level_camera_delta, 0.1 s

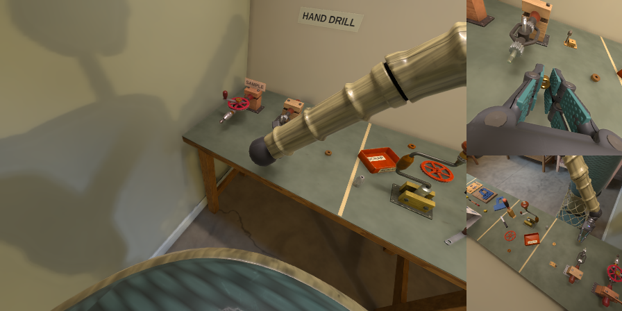R 198 529 567, 47 50 72, 83 1 -55, 13. Base. Camera 1389, 0 73 68, 100 0 0

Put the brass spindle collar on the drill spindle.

R474499501515500489487 B500500500
